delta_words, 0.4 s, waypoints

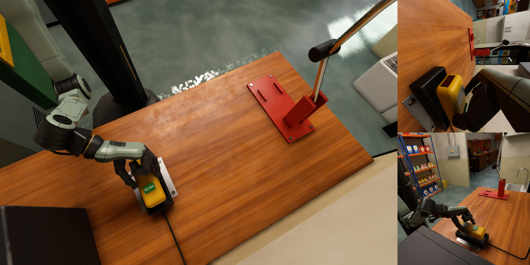R -160 604 95, 34 68 -65, 89 0 46, 35, tips 20 19 149, 21 93 150, 8 54 76, -14 51 67. Camera 695, 1 93 38, 100 -1 0

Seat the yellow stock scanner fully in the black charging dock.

R down 2 cw 1 close 15t503541489i505459488m500500500r500500500
